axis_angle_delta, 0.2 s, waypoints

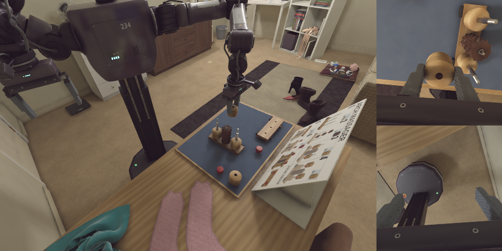R 367 -248 397, 0 0 -100, 0 -100 0, 110. L 404 359 167, 0 0 -100, 35 -94 0, 44. Base. Camera 901 -57 662, -68 26 -68, 43 90 -9

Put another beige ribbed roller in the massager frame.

right position: 0.0 0.0 0.0
left position: 0.0 -4.2 2.1; rotation: -0.91 0.39 -0.16 0.2; gripper: 3.4
base: 0.0 0.0 0.0
